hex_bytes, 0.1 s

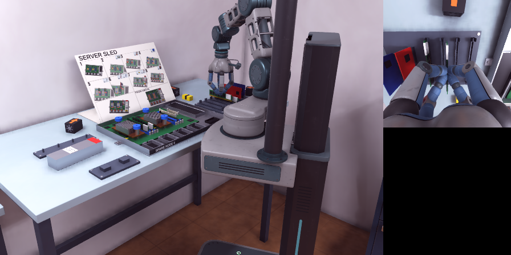R 132 515 1643, 0 100 0, -100 0 -1, 4, tips 0 -11 155, 12 0 156, 0 12 156, -11 0 156. Base. Camera 584, 0 39 92, 100 0 0

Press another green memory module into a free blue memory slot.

8D48F97D6800800800FFF800800800800800800800800800800800800800800800
